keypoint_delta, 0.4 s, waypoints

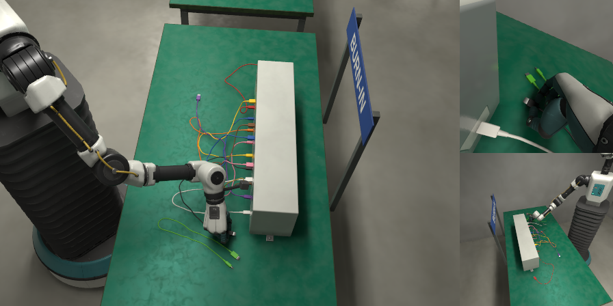R 34 1333 606, 29 96 -4, -16 0 -99, 4, tips 20 32 108, 18 57 109, 6 45 63, -11 43 55, -23 42 50. Base. Camera 1344, 3 82 57, 100 -3 0

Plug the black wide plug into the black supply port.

R501511500499500495501500504t498504497i501492496m500501499r500500500l501501500 B500500500
